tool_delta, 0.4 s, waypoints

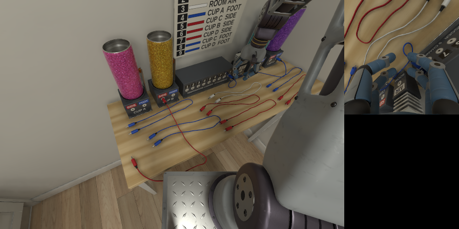R 347 416 539, -1 100 2, -94 -1 34, 22, tips 18 -19 147, 18 19 147, -18 19 146, -18 -19 147. Base. Head 0 55. Camera 493, 0 82 58, 100 0 0

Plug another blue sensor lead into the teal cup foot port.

R484471494500500600501t500499501i500500500m500501501r500500501 B500500500
